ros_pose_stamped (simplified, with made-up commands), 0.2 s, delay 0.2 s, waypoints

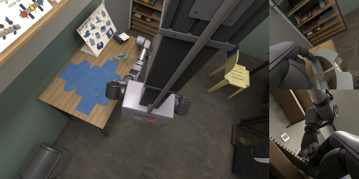R 652 76 837, 61 79 -7, -1 9 100, 0, tips 15 39 124, 21 53 125, 5 53 125, -11 54 121, -29 50 109. L 710 138 856, 2 0 -100, -99 -11 -2, 54, tips 15 -2 125, 25 -99 126, 5 -43 74, -11 -40 66, -27 -37 60. Base. Camera -300 98 1940, 43 -1 -90, 20 -97 10
right_pose: {position: {x: 0.6523, y: 0.0763, z: 0.8373}, orientation: {x: 0.211, y: 0.699, z: 0.639, w: 0.241}}
right_gripper: {position: 0.0000}
right_thumb: {thumb_x: 0.0155, thumb_y: 0.0389, thumb_z: 0.1236}
right_index: {index_x: 0.0210, index_y: 0.0532, index_z: 0.1250}
right_middle: {middle_x: 0.0050, middle_y: 0.0532, middle_z: 0.1247}
right_ring: {ring_x: -0.0114, ring_y: 0.0542, ring_z: 0.1208}
right_little: {little_x: -0.0286, little_y: 0.0496, little_z: 0.1094}
left_pose: {position: {x: 0.7103, y: 0.1380, z: 0.8556}, orientation: {x: -0.745, y: 0.666, z: -0.008, w: 0.004}}
left_gripper: {position: 0.0543}
left_thumb: {thumb_x: 0.0155, thumb_y: -0.0016, thumb_z: 0.1245}
left_index: {index_x: 0.0252, index_y: -0.0987, index_z: 0.1258}
left_middle: {middle_x: 0.0050, middle_y: -0.0431, middle_z: 0.0743}
left_ring: {ring_x: -0.0113, ring_y: -0.0400, ring_z: 0.0658}
left_little: {little_x: -0.0270, little_y: -0.0373, little_z: 0.0596}
base: {forward: 0.0000, left: 0.0000, turn_left: 0.000}

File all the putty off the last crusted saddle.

right_pose: {position: {x: 0.6620, y: 0.0720, z: 0.8382}, orientation: {x: 0.215, y: 0.697, z: 0.641, w: 0.238}}
right_thumb: {thumb_x: 0.0216, thumb_y: 0.0734, thumb_z: 0.1054}
right_index: {index_x: 0.0190, index_y: 0.0324, index_z: 0.1142}
right_middle: {middle_x: 0.0050, middle_y: 0.0411, middle_z: 0.1175}
right_ring: {ring_x: -0.0114, ring_y: 0.0511, ring_z: 0.1201}
right_little: {little_x: -0.0288, little_y: 0.0500, little_z: 0.1094}
left_pose: {position: {x: 0.7071, y: 0.1379, z: 0.8456}, orientation: {x: -0.747, y: 0.665, z: -0.009, w: 0.009}}
left_gripper: {position: 0.0802}
left_thumb: {thumb_x: 0.0163, thumb_y: 0.0172, thumb_z: 0.1204}
left_index: {index_x: 0.0261, index_y: -0.1132, index_z: 0.1211}
left_middle: {middle_x: 0.0050, middle_y: -0.0431, middle_z: 0.0744}
left_ring: {ring_x: -0.0114, ring_y: -0.0400, ring_z: 0.0659}
left_little: {little_x: -0.0272, little_y: -0.0376, little_z: 0.0591}
base: {forward: -0.0001, left: 0.0000, turn_left: 0.001}
